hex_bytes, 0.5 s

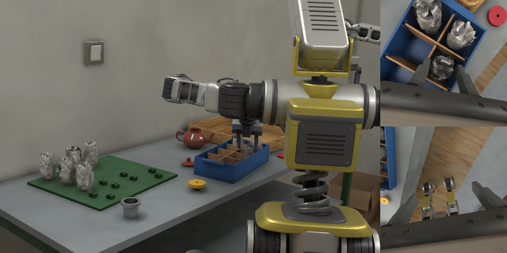R 507 281 1626, 0 100 0, 100 0 -8, 110. L 239 532 1781, 10 91 41, 97 0 -23, 52. Base. Camera 619, 1 25 97, 100 -4 0

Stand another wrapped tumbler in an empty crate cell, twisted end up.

8008008008008008000008277FF7BD8187F580B6DB800800800
